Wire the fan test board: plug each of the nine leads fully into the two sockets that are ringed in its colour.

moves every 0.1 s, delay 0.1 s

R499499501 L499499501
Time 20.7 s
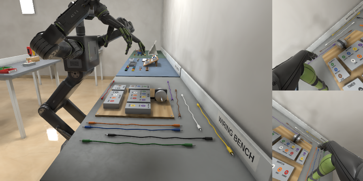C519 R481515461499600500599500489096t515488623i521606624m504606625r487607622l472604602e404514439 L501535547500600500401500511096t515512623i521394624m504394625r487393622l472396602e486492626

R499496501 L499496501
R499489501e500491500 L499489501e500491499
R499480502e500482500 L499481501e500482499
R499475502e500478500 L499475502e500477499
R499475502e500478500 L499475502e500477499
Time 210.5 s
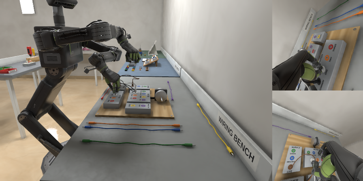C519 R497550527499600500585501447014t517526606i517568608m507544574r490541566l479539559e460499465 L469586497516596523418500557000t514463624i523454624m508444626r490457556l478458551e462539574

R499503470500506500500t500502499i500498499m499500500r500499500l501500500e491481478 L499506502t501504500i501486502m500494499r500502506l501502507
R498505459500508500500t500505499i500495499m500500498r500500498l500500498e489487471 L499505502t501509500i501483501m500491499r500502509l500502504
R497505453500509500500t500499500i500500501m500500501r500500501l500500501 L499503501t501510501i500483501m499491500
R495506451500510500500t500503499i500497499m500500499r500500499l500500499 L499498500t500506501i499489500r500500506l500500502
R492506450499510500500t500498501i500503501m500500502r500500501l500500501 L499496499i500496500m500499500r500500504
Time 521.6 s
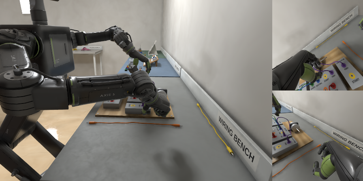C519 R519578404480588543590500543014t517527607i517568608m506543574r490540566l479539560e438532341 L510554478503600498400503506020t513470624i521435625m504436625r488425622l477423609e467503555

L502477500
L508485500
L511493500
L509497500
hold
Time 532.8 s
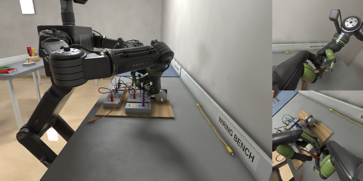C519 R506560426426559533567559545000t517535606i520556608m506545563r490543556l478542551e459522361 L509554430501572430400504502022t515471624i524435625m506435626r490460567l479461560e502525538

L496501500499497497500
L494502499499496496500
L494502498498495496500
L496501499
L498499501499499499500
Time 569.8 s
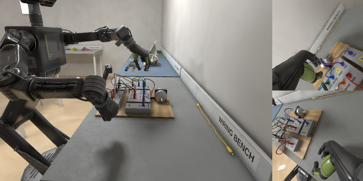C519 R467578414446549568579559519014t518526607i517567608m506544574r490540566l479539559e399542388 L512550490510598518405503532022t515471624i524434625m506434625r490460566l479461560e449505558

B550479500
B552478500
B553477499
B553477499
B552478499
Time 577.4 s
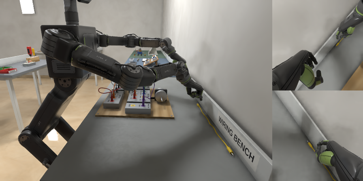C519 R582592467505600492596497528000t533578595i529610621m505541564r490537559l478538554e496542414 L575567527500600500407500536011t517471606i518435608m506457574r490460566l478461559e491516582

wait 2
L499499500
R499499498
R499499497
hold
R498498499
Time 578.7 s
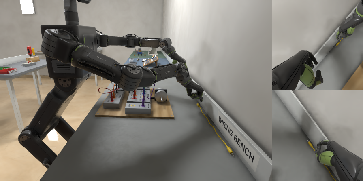C519 R582594467506600492596497528000t533578595i529610621m505541564r490537559l478538554e496543415 L575567527500600500407500536011t517471606i518435608m506457574r490460566l478461559e491516582

R502511499
R501511500
R499510500
R499508499
R499506498
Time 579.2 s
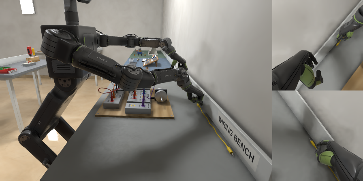C519 R583600467505600493596497528000t533578595i529610621m505541564r490537559l478538554e495544418 L575567527500600500407500536011t517471606i518435608m506457574r490460566l478461559e491516582

R498505499
R496503500
R494501500
R490499500
R486499500
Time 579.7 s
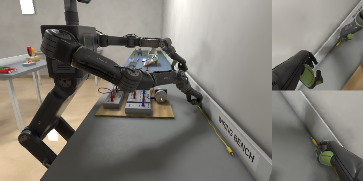C519 R582603467506600492596497528000t533578595i529610621m505541564r490537559l478538554e495546418 L575567527500600500407500536011t517471606i518435608m506457574r490460566l478461559e491516582

R484499501
R482499502
R482499502e497503489
R482499502
R482499502
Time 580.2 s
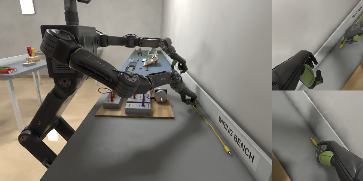C519 R574603468506600493596496528000t533578595i529610621m505541564r490537559l478538554e492549411 L575567527500600500407500536011t517471606i518435608m506457574r490460566l478461559e491516582

R483499501
R486497501
R489495500
R493491500
R497487500
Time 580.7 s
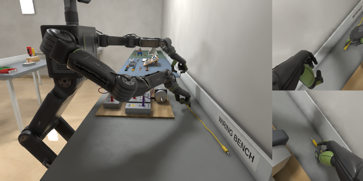C519 R566602469506600493596496528000t533578595i529610621m505541564r490537559l478538554e490552407 L575567527500600500407500536011t517471606i518435608m506457574r490460566l478461559e491516582

R500483500
R500481499
R500483499
R499488499
R499494499
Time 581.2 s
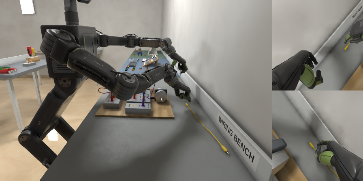C519 R566594470506600493596497528000t533578595i529610621m505541564r490537559l478538554e491549406 L575567527500600500407500536011t517471606i518435608m506457574r490460566l478461559e491516582

R499497499
hold
hold
R499496499
R499492499
R499488499
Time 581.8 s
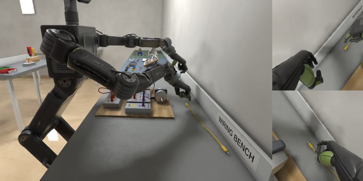C519 R566592470506600493596497528000t533578595i529610621m505541564r490537559l478538554e492548405 L575567527500600500407500536011t517471606i518435608m506457574r490460566l478461559e491516582

R499486500
R499487500
R499491499
R499495499
hold
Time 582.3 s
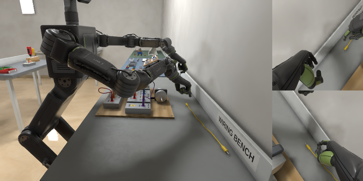C519 R566587470506600493596497528000t533578595i529610621m505541564r490537559l478538554e493546405 L575567527500600500407500536011t517471606i518435608m506457574r490460566l478461559e491516582

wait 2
Rt499494508i499499501m500499505
Rt497473523i497498502m500499523r500501501
Rt490439531i496497502m500526552l501500502
Rt487424521i496497502m501559554r500502505
Rt486438507m501558536r500501504l501501504
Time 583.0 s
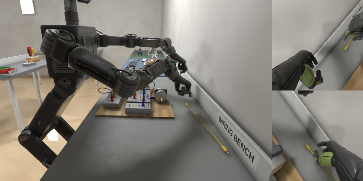C519 R566587470506600493596497528006t530553617i526608623m505540590r490538560l478538555e493546405 L575567527500600500407500536011t517471606i518435608m506457574r490460566l478461559e491516582

Rt490464497
Rt495484496m501519500r500500502l500501503
Ri500499500
Rt499497499m500507499r500501501
Rr500501501
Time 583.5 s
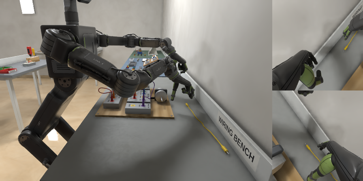C519 R566587470506600493596497528096t516490624i524606624m506602626r490539564l479539559e493546405 L575567527500600500407500536011t517471606i518435608m506457574r490460566l478461559e491516582

Rt499508501i500494501m500495500r500501501
R498498498501500500500t500514501i500484501m500488500 L499499497
R497496496502500500500t500515501i500485501m500487500 L499501495500499500500
R496494493503501500500t500513500i500487500m500488500 L499503492500498500500
R494492492505502500500t500513500i500488500m500488500 L500504489500497500500
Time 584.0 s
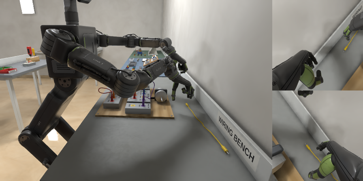C519 R566586469506600494596496528078t515500624i524592625m506596625r490540566l479539560e492546404 L575567527500600500407500536011t517471606i518435608m506457574r490460566l478461559e492517582

R494491490506503500500t500513500i500488500m500488500 L500505487500497499500
R494490490506503501500t500512500i500488500m500488500 L500505487501497499500
R493490490506502501500t500511500i500488500m500488500e496498486 L500505486501497500500
R493490490506502500500t500509500i500488500m500488500 L500505487500497500500
R494490489506502500500t500509500i500495500m500488500 L500505487500497500500
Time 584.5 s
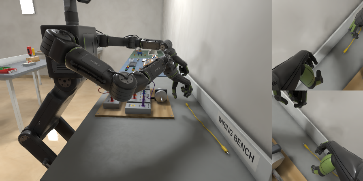C519 R563582465505600504597494523042t515518624i524574625m506577625r490540566l479539560e490547397 L575570520500600500405500530011t517471606i518435608m506457574r490460566l478461559e494518578

R494491490506502501500t500502500i500496500m500495500 L500504486500497500500
R494490490507502501500t500503500i500498500m500496500 L501504486500497500500
R493491490507503500500t500500499i500499500m500499500 L501504486500498500500
R493490490506503500500t500507499i499497499m500496499r500500499l500500499 L500503487500497499500
R493490490506502501500t500502500i500498500m500499500r500500501l501500500 L500503487500497499500
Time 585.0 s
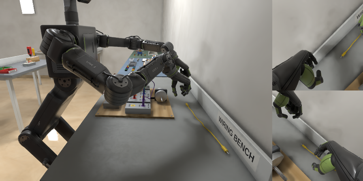C519 R560577460505599516598492518025t515526624i524566625m506566625r490540566l479539560e486548389 L576574513500600500403500525011t517471606i518435608m506457574r490460566l478461559e498520573

R494491490506502501500t501508499i500496499m500497499r500500499l500500499 L500504487500497500500
R494491490506502500500t500499501i500501501m500501501r500500501l500500501 L500504486500497500500
R494490490506502500500i500502500 L500504487500497500500
R494491490506502501500 L500505487500497500500e507500487
R493491491506502501500 L501505487500497500500
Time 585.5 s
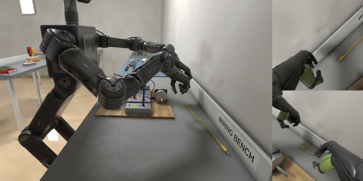C519 R557572455505596527599492513020t515529624i523565625m506565625r490540566l478539560e482549383 L577576506500600500402500520011t517471606i518435608m506457574r490460566l478461559e501521567

R493491491506503500500 L501504487500497500500
R494490491506503500500 L500505487500497500500
R494490490506502501500 L500506488500497499500
R494490491506502501500 L500507488500497499500
R493491491506502500500 L500507489500497500500
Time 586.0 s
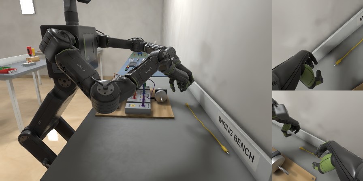C519 R554567450505593537599492507022t515528625i524566625m506565626r490540566l478539560e477549377 L578580499500600500401500514011t517471606i518435608m506457574r490460566l478461559e503522561

R493491491506502500500 L500507489500498500500
R494491490506503501500 L500507490500497500500
R494490491506503501500 L500508490500497500500
R493491491506502500500 L500509491500497500500
R493491492506502500500 L500510492500497499500
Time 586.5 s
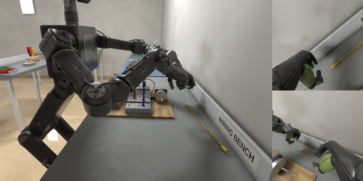C519 R551562445506588547600492501022t515528625i524566625m506565626r490540566l478539560e472549372 L578584493500600500400500509011t517471606i518435608m506457574r490460566l478461559e505525554

R494490491507502501500 L500510493500497499500
R494491491506502501500 L500511493500497500500
R493491491506502500500 L499512494500497500500
R493491492506502500500 L499511495500498500500
R493491492506503501500 L500510497500498500500
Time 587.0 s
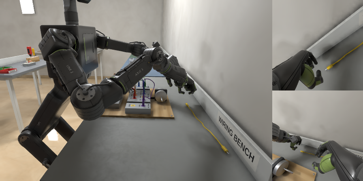C519 R549558441507582556600493497022t515528625i524566625m506565626r490540566l478539560e466549367 L579590489500600500400500503011t517471606i518435608m506457574r490460566l478461559e506529549

R494490492506503501500 L499509498
R494490492506502500500e490496490 L499507500
R494491492506502500500 L499506501e501499497
R494492493505502500500 L499505501e501500497
R495494494504501500500 L500502500
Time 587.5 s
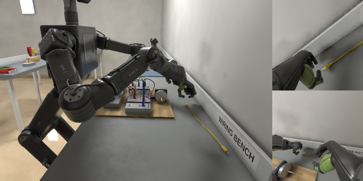C519 R545553436510575566599495491022t515528625i524566625m506565626r490540566l478539560e460548362 L579596488500600501400500501011t517471606i518435608m506457574r490460566l478461559e506531546

R496496497503501501500 L499502500
R498497499
hold
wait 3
R499498502
R499498503
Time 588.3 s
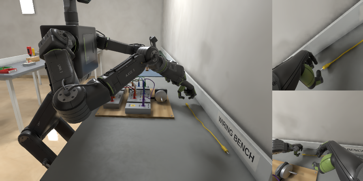C519 R544551434511572569599496489022t515528625i524566625m506565626r490540566l478539560e458548360 L579598487500600500400500501011t517471606i518435608m506457574r490460566l478461559e506532546

R499499503
hold
hold
L499501500
L499504499
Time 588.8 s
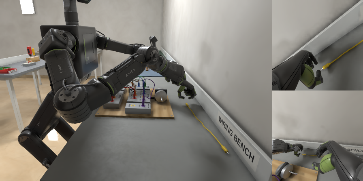C519 R544551435510572569599496489022t515528625i524566625m506565626r490540566l478539560e458548360 L579598487500600500400500501011t517471606i518435608m506457574r490460566l478461559e506532546

L499508496500499500500
L500511494
L499512494
L499511496
L499510499
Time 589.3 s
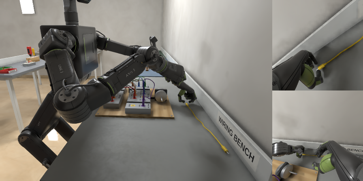C519 R544551434510572569599496489022t515528625i524566625m506565626r490540566l478539560e458548360 L579603484500600500400500500011t517471606i518435608m506457574r490460566l478461559e506535542

L499508500
L499505500
L499502501
L499501501
hold
hold
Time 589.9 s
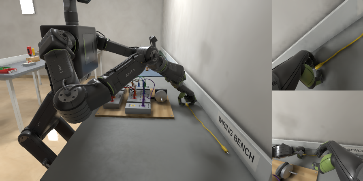C519 R544551435511572569599496489022t515528625i524566625m506565626r490540566l478539560e458548360 L579607484500600500400500500011t517471606i518435607m506457574r490460566l478461559e505537540

Lt500495500i500504501
hold
Li500504500
Li500505500
Lt500499500
Lt500499500i500504500
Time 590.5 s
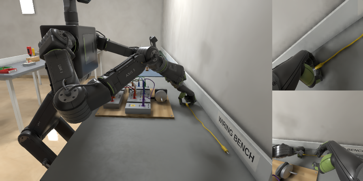C519 R544551434510572569599496489022t515528625i524566625m506565626r490540566l478539560e459548360 L579607484500600500400500500004t517467606i518439607m506457574r490460566l478461559e505537540

Lt500497500
Lt500500499
Lt501496498i501505498m500500498r500500498l501500498
Lt501493496i502508496m500500497r500500497
L498500501t501492496i502508496m500500497l501500497
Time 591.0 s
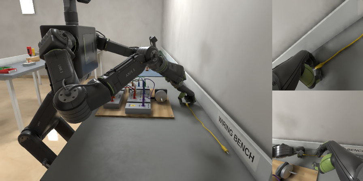C519 R544551435510572569599496489022t515528625i524566625m506565626r490540566l478539560e458548360 L579607484500600500400500500002t517466606i518442607m506457574r490460566l479461559e505537540

L498497501t501491496i501509496m500500497r500500497
L498493501m500500497r500500497l501500498
L499486501t501491496m500500497r500500497l500500498
L499480501499500501500m500500497r500500497l500500498
R499498504 L497475500496501503500m500500497l500500498
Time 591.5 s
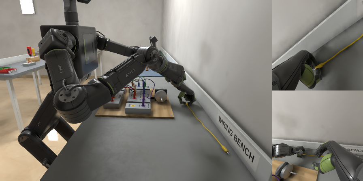C519 R544551434510572569599496489022t515528625i524566625m506565626r490540566l478539560e458548360 L579604484500600500400500500000t518465606i519444607m506456569r490460561l479461555e506536541

R499497507 L494472500493502505500i502509495m500500497r500499497l500499498e502486512
R499495517 L490469499491504507500e501485516
R500493526 L486468496489505509500m500499498l500499498e500489515
R501490536 L483470494487505510500e498492516
R501487541 L481471494487504510500m500499498r499499499l500499499
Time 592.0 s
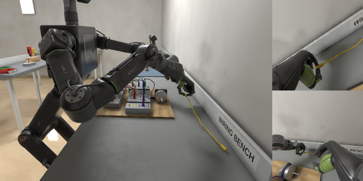C519 R544550441510572569599496489022t515528625i524566625m506565626r490540566l478539560e463549364 L575589482489599487401490506000t518464606i519444607m506456565r490459557l479459552e506529549

R501487544 L479473493487504510500
R501488543 L477475491487505510500
R500494538 L475478490487505511500r500499499
R500501531 L474478490487505511500
R499509518 L474478489487505510500
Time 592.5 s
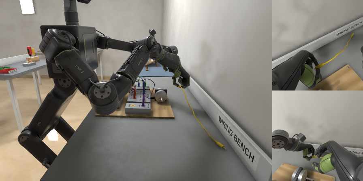C519 R546544463510572569599496489022t515528625i524566625m506565626r490540566l478539560e477551378 L563575477469589466405474518000t518464606i519444607m506455563r490458557l478459551e504528556

R499514505501500499500 L474479490487505510500
R498515495 L475479489488505510500
R498513491 L478480490489504509500
R499509492 L484485493491503507500
R499506496 L489490496494502505500
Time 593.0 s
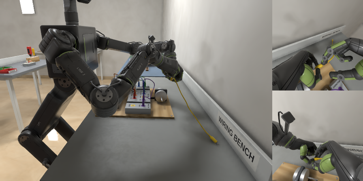C519 R545551466511571569599495489022t515528625i524566625m506565626r490540566l478539560e475555380 L549564470451572451413463533000t518464606i519444607m506455563r490458556l478458551e502530561

R499502498 L494494498e500499500
L498497500499501501500e500498500
Le501498499
hold
hold
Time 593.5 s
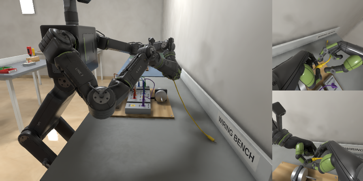C519 R545553465511571569599495489022t515528625i524566625m506565626r490540566l478539560e474555379 L546561469446566448416461538000t518464606i519444607m506455563r490458556l478458551e502530561

hold
hold
R499499500
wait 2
R498501501500502499500
R498502502501503498500
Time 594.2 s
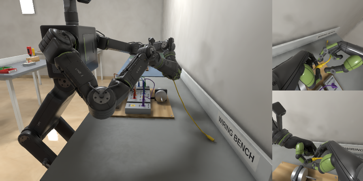C519 R545553465511571569599495489022t515528625i524566625m506565626r490540566l478539560e474555379 L546561469446566448416461538000t518464606i519444607m506455563r490458556l478458551e502530561

R498503503502503497500
R498502503503503497500
R498501502502503498500
hold
hold
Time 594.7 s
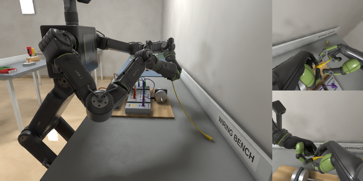C519 R545554466518568571598492483022t515528625i524566625m506565626r490540566l478539560e472559380 L546561469446566448416461538000t517464606i519444607m506455563r490458556l478458551e502530561

hold
hold
Rt500506500i500496501m500494500
hold
Rt500506500i500495500m500494500
Rt500506499i500493499m500494499 Lt502491496r500499500
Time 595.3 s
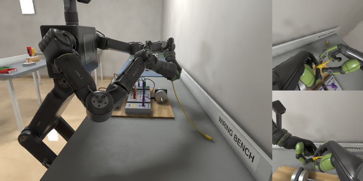C519 R545554466518568571598492483013t515533625i524562626m506560626r490540566l478539560e472559380 L546561469446566448416461538000t518464606i519444607m506455563r490458556l478458551e502530561

Rt500505500i500493500m500494500
Rt500505500m500494500
Rt500499500i500500499m500495500
Rt501509497i499493498m500495498r500500499l501500499
Rt502517494i498489497m499492496r500500497l501500497
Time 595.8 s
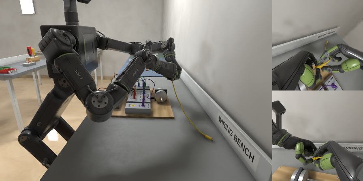C519 R545554466518568571598492483005t515536625i524558626m506554626r490540566l478539560e472559380 L546561469446566448416461538000t518464606i519444607m506455563r490457556l478458551e502530561

Rt501518494i498489497m499492495 L499499500
Rr500500497l501500497
Rm500495497r500500497l501500497
Rt502516494i497489496r500500497
Rr500500497l500500498
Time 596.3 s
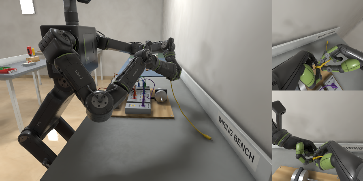C519 R545554466518568571598492483000t515539624i525557626m506550624r491540562l480539556e472559380 L546561469446566448416461538000t518464606i519444607m506455563r490457556l478458551e502530561

Rt502517494r500500497l500500498
Rm500495498l500500498
Rr500501498l500501498
Rt502518493i497488495
hold
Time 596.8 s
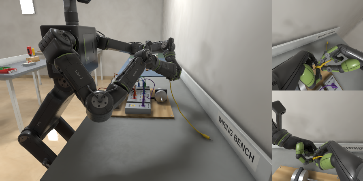C519 R545554466518568571598492483000t515539624i525557627m506549624r491540558l479540553e472559380 L546561469446566448416461538000t518464606i519444607m506455563r490457556l478458551e502530561

Rt501516494i497489496m499496498r499501499l500501499 Lt502493497i501508495
Lt501497499i501504498
Lt500501500i500499500
Rr500501499l500501499 Lt500503500i500497500
Lt500505501i500496500
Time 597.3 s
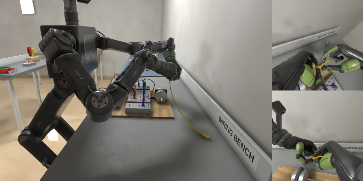C519 R545554466518568571598492483000t515539624i525557626m506549624r490541557l478541552e472559380 L546561469446566448416461538002t518466606i519442608m506455563r490457556l478458551e502530561

Lt500509500i499490500m500501504r500502503l500501501
Rr500502499 Lt499507501i498491500m500502507r500503504l501503503
Lt499503500i498494500m500502508r500502506l501502505
Li499499500m500500506r500501505l500501503
L500498501m500499505l500500502
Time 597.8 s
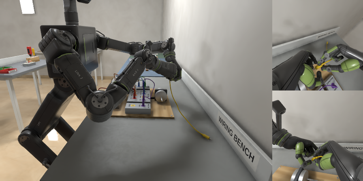C519 R545554466518568571598492483000t515539624i525557626m506549624r490543556l478542551e472559380 L546561469446566448416461538014t517474607i517432608m506457570r490460561l479461555e502530561

L501497503r500500502l500500502
R499498500499500500500 L502496505r500500502
R498498498498500501500 L504495507r500500502
R494496495496502502500 L505493509r500500502l501500502
R488493491493504503500 L506493510
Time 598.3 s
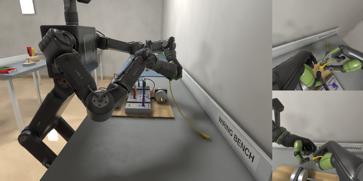C519 R545554465518570569598492483000t515539624i525557626m506549624r490544556l478542551e472559380 L548559471446566448416461538014t517473607i517432608m506456574r490460565l478461558e502529562

R480493490489506504500 L506493511
R472495490486507506500t502517494i497488496e512485499 L506492513l500500501
R467498492484508507500t502519493i497487495m500495497 L506491519
R466502494484508507500t502520492i497486495m500494497 L505491523
R466505497484508507500t503521491i497485494m500493496 L502496527
